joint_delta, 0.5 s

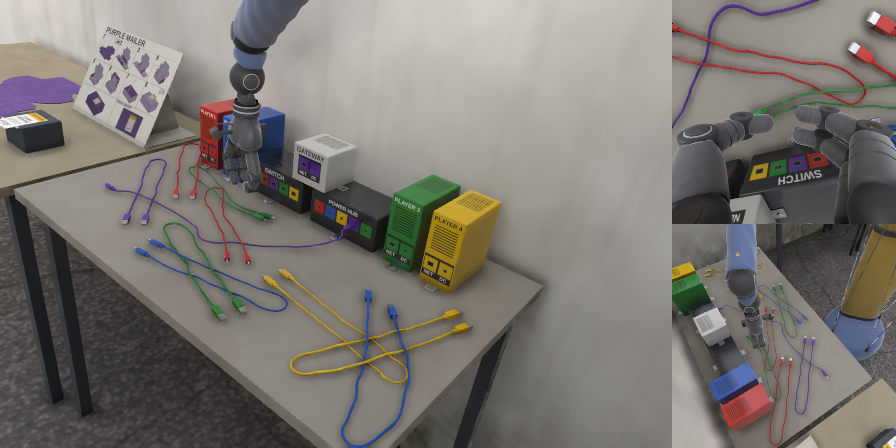R joints 73 66 -103 85 -62 -5 82, 683 -623 74, 0 1 -100, 88 47 0, 22, tips 0 -23 159, 15 22 160, -15 22 160. Torso joints 920. Base. Camera -518 -732 673, 86 -9 -50, -4 -99 11

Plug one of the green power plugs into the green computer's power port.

R493533519492491510772499t500499500i500500500m500500500 T497 B500500500
